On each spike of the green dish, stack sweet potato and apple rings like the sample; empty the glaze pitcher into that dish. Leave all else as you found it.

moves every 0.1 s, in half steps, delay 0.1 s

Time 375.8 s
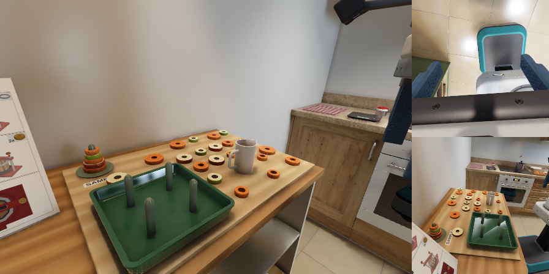C520 R557521301499600500557500582110e646443291

hold
B503500502
B512500507
B523500515
B534501525
B541501533
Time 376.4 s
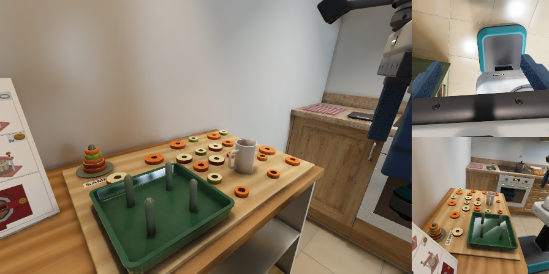C520 R551521303499600500556500583110e642443293

B546501539
R499500499 B547502542
B545502541
B538502537
B529503530
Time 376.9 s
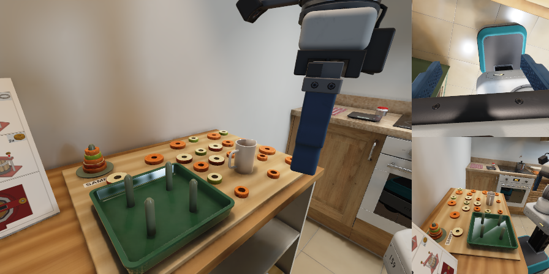C520 R529521305500600500548500588110e622443304

B517504519
R501500501 B507505505
B505505490
B509505472
B513505450
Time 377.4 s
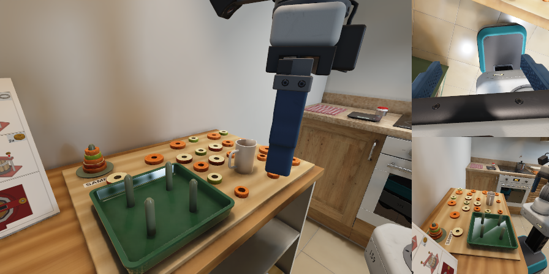C520 R524520305499600500544500590110e613443308

B518504427
R501498501 B521503409
R500500503 B523502396
B523502388
R500500500500502500500 B522501388
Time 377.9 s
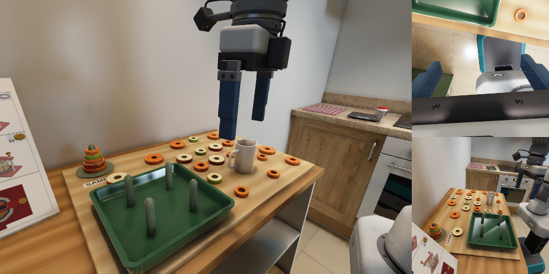C520 R516521328499600500558500582110e607443315

B521499396
R502500504 B516499409
B511499429
R501498496 B507496457
R500500500500498500500
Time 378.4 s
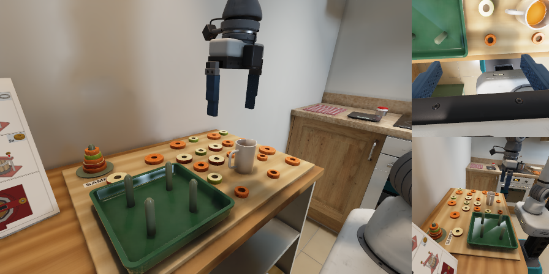C520 R516521354500600500575500566110e601443322

hold
hold
R499500501
R499500499
hold
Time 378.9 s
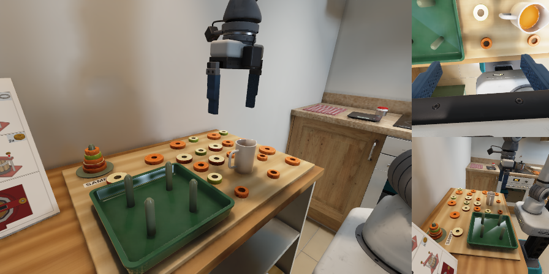C520 R517521356500600500576500565110e601443323

hold
hold
hold
hold
R489502509501500501460 B500500500
R475502518503500503500
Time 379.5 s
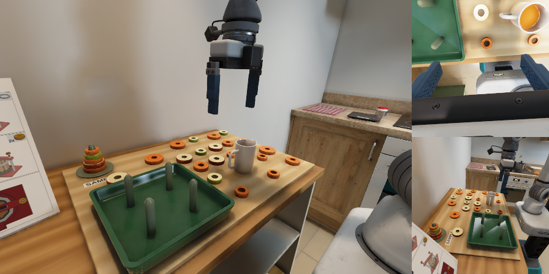C520 R517521356500600501576500565110e601443323

R457504529504500504500
R446506538506500505500
R433508547509500508500
R423510554510500509500
R419510556510500509500
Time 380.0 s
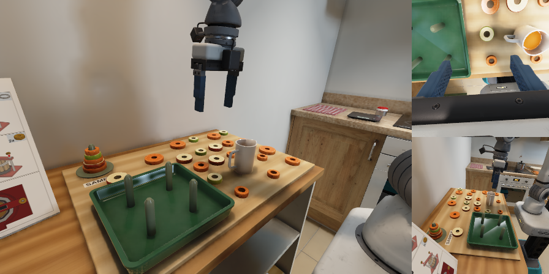C520 R505522364495600505576500565077e591444328

R420508554510500509500
R430508550510500509500
R439506542509500508500
R455504532506500505500
R467504524504502504500
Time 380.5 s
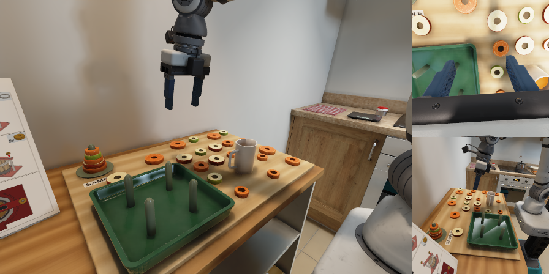C520 R486524378488598514576500565070e575448335

R484502512
R494500503501500501500
hold
hold
R501514517499500499500
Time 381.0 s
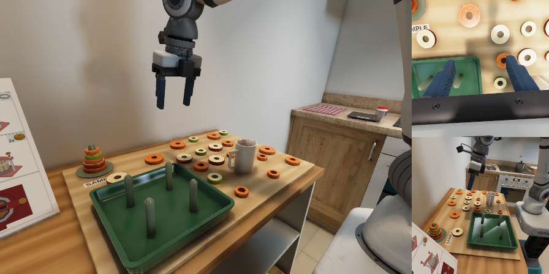C520 R481524381486598516576500565070e572449336

R499534537497500497500
R495556558494500495500
R493568572493500493500
R493574578491500492500
R495576579491500492500
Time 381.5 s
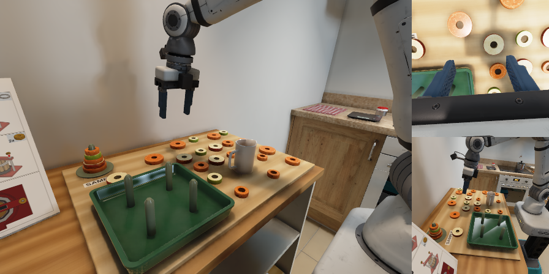C520 R480535392490599512576500565070e565453343

R495574579493500493500
R495574579493500493500
R495574579493500493500
R495572577493500493500
R494560563494500495500
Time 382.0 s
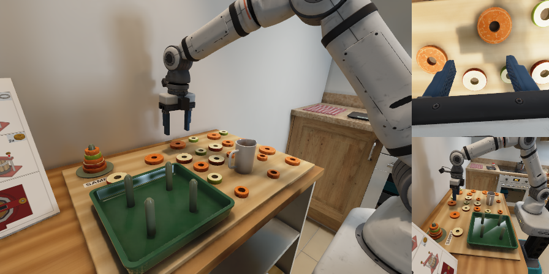C520 R479555414497600504576500565070e551467360

R496544545496500496500
R500522524
hold
hold
hold
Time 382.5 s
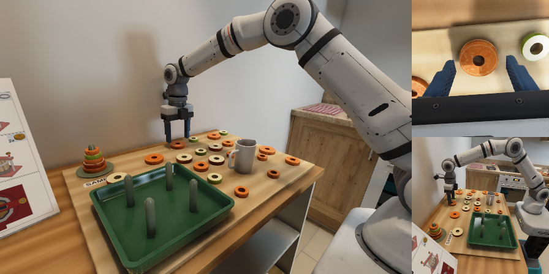C520 R478564424501600500576500565070e546476369

R500510497
R498520496
R498526496
R500524497
R501516499
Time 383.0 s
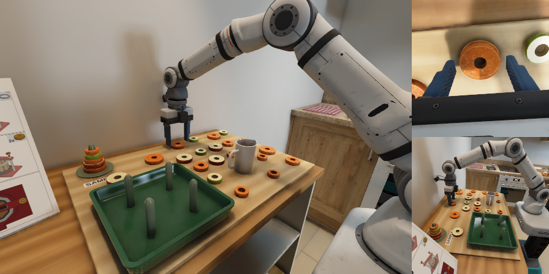C520 R478568423500600500576499565070e545477369

hold
hold
R500498500499500501485
hold
hold
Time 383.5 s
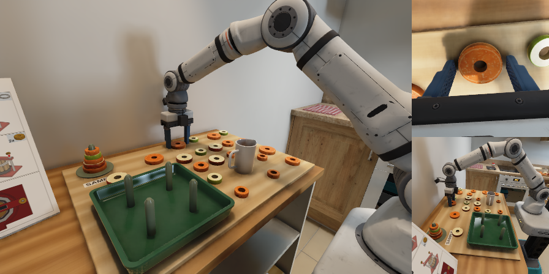C520 R478570423500600500576500565070e545478370

hold
hold
hold
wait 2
R500482497
R500460489
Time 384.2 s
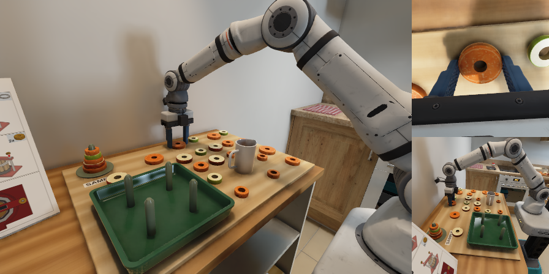C520 R478570423500600500576500565059e545478370

R501438466
R503430443
R504434422
R505446409
R506462399
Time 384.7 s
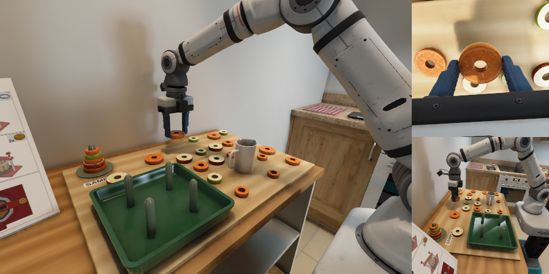C520 R478554410500600500576500565059e550468361

R507472395
R506478394
R506480394
R505484391
R505486391500500500500
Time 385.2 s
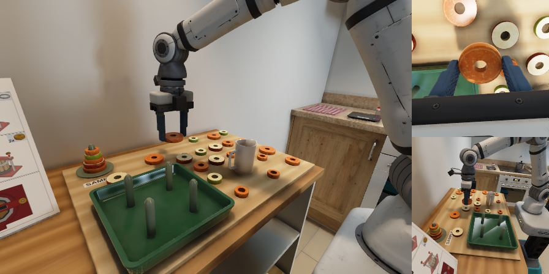C520 R480548382500600500576500565059e557458346

R507488392
R507492398
R505496415499500499500
R503500438
R500500467
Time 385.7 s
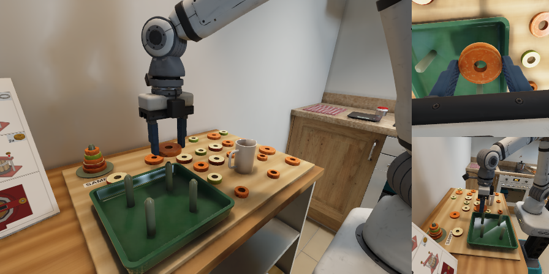C520 R481546356500600500576500565059e563453334

R501500490
hold
hold
R500510500
R501524499
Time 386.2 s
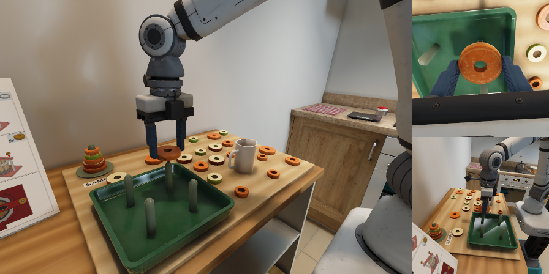C520 R481546354500600500576500565059e563452333

R501542499
R500552500
R500558500
R500560500
R501560501
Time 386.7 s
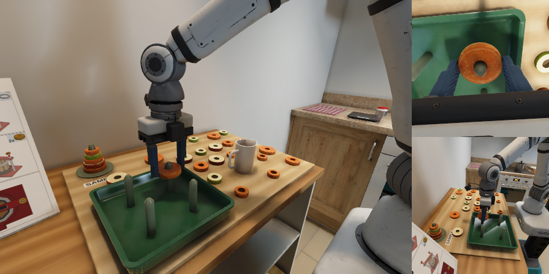C520 R481559353500600500576500565059e559454334

R501556501
R500538500
R500520500500500500510
R500506500500500500508
hold
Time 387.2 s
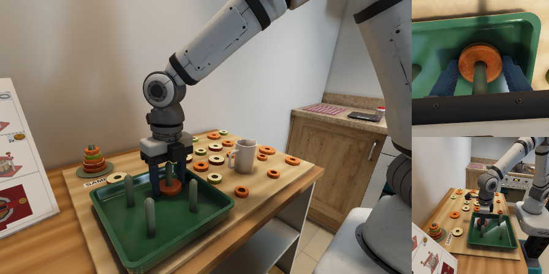C520 R481569354500600500576500565059e554457335

hold
hold
hold
hold
R500476500500500500496
R501450501
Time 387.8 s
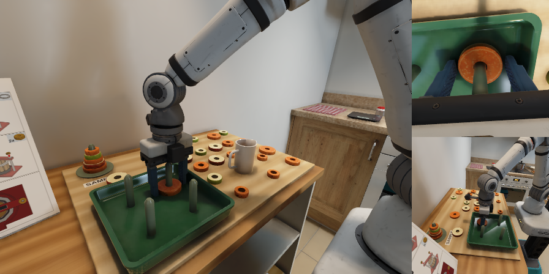C520 R481569354500600500576500565067e554457335

R502422507
R502410515
R503420530
R505444548
R509474573
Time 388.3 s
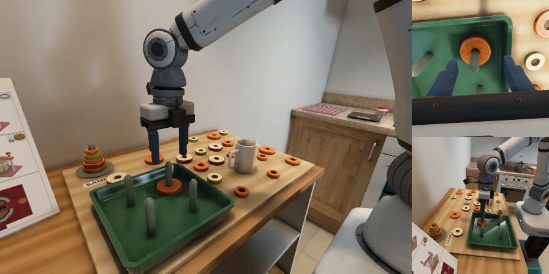C520 R482549358500600500576500565063e562453334

R511496594
R513522601
R511542597
R511558592501500501500
R509562585
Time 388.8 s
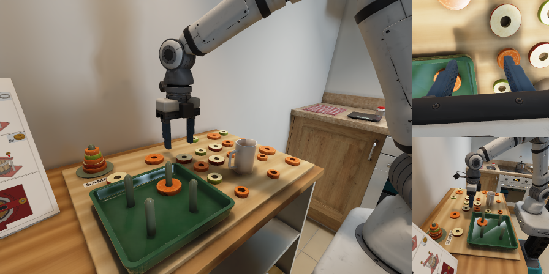C520 R485553382500600499576500565063e560456344

R508554568
R506538549
R505520527
hold
hold
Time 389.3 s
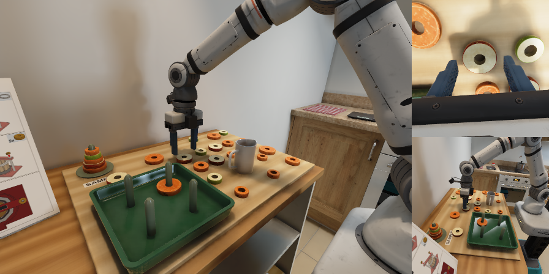C520 R487564396500600500576500565063e555461353

hold
R500512497
R500524494
R500532494
R500530497
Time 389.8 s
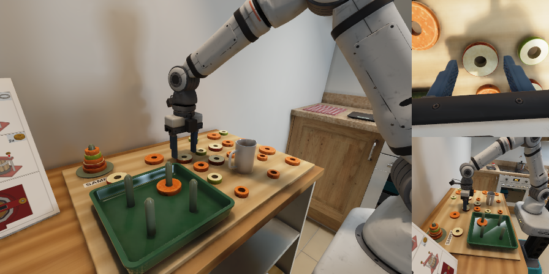C520 R487567395500600500576500565063e554462353

R500518500
hold
hold
R500498500500500500487
hold
hold
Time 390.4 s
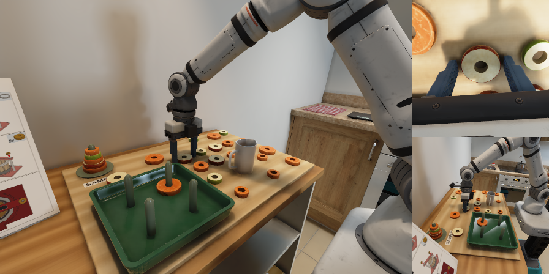C520 R487570395500600500576500565063e553463354

hold
hold
hold
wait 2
R500482497
R500460492500502500500
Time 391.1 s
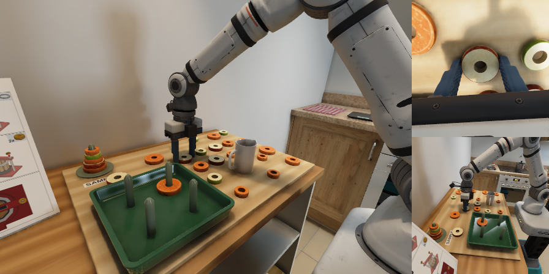C520 R487570395500600500576500565052e553463354

R497436473500504500500
R495426455500508500500
R492428435500510500500
R490440420500512500500
R489456408500514500500
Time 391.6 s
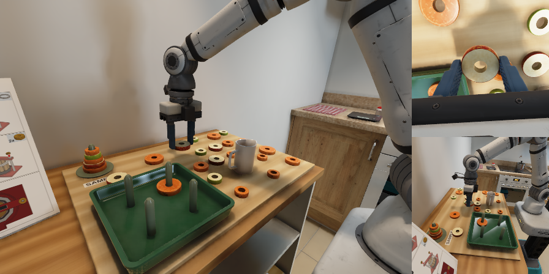C520 R485553384500600500580500560051e559457347

R489468403499516499500
R489480400499518499500
R489488403500516500500
R491494421500512500500
R495498444499510499500
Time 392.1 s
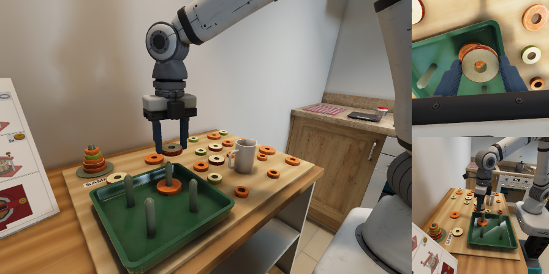C520 R482547359500600501588500548051e563453335

R496502472
R498502490
hold
hold
R500508500
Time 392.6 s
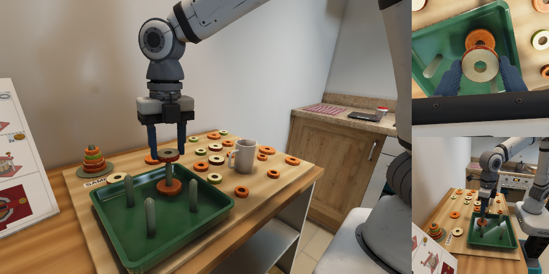C520 R481547353501600500589499545051e563452333

R501522499
R501544499
R500560500
R500568500
R500566500
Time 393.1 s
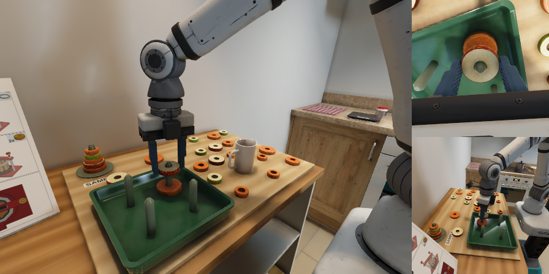C520 R481558353501600500589499545051e560454333

R501546499
R500522500501500501509
hold
hold
R500500500
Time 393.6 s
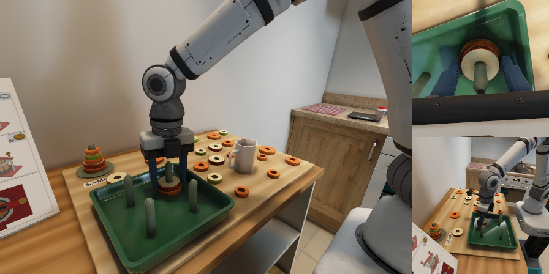C520 R481566353500600501589500545061e555456334

hold
hold
R500474500500500500496
R501446501
R506422508500504500500
R512418519500506500500
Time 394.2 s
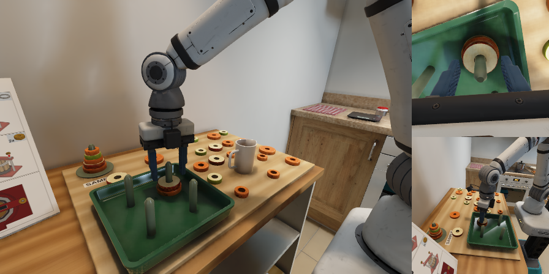C520 R482559353500600501590500545056e558455334

R523438537500512500500
R535468554499518499500
R545502572499524499500
R553526584500528500500
R553550584500528500500
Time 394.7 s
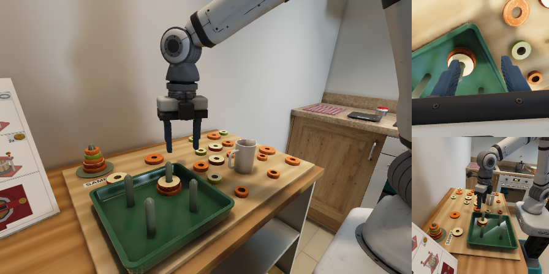C520 R490549367500600500595500530056e567451336

R548562574500526500500
R538560559501520499500
R527546541503514500500
R515526522
hold
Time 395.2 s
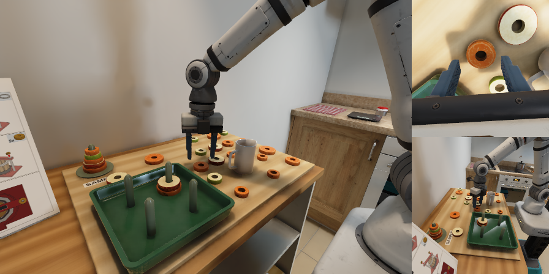C520 R501563383500600500599500512056e566453344

R500500500500500500500
hold
R500502500
R500514497
R498526496
R498532496
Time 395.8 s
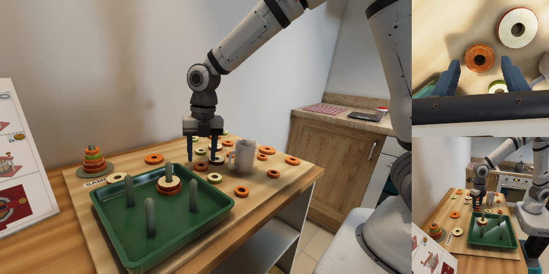C520 R501565383500600500599500511056e566453345

R500530500
R500518500
hold
hold
R500500500500500500487
hold
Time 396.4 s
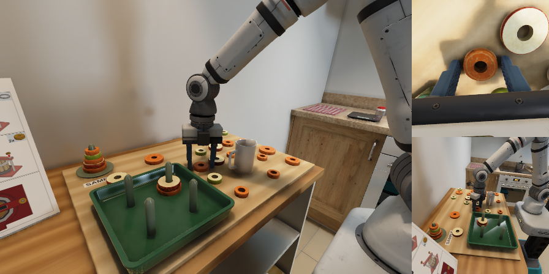C520 R500570382500600500599500511056e563455346

hold
hold
hold
hold
R500478497
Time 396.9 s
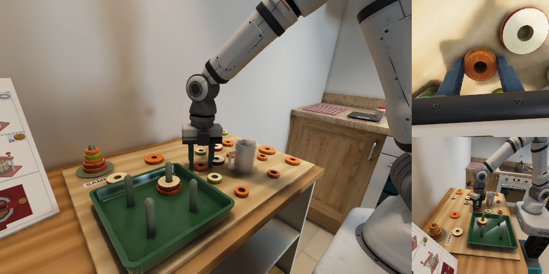C520 R500571382500600500599500511046e563455346

R497452492
R485428475
R471416457
R459422438
R452438423
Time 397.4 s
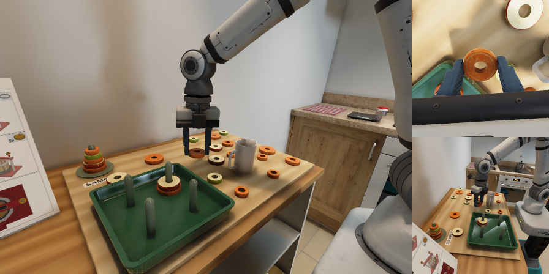C520 R496555376500600500599500511046e567452341

R444460413
R443478412
R455492425
R468498446
R482500472
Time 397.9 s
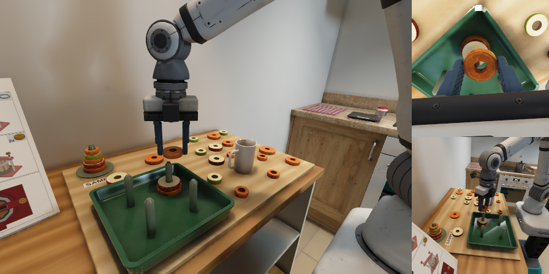C520 R483547355500600500599500511046e565452333

hold
R500500500
hold
hold
hold
R501510501
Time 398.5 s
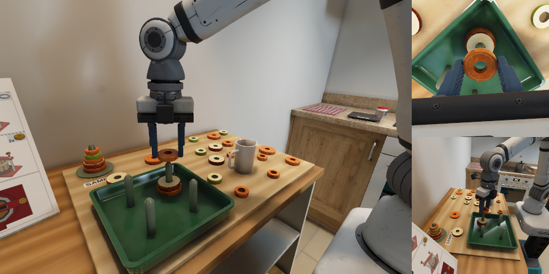C520 R481547353500600500599500511046e563452333

R501522501
R500536500
R500548500
R501554499
R500552500
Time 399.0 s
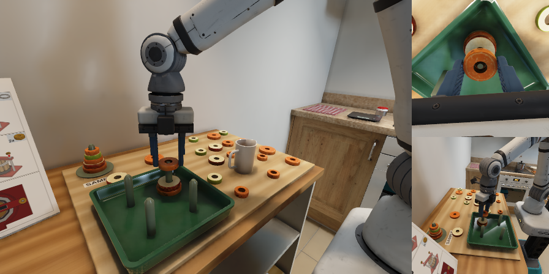C520 R481554353500600500599500511046e561454333

R500536500
R501520501500500500508
hold
hold
hold
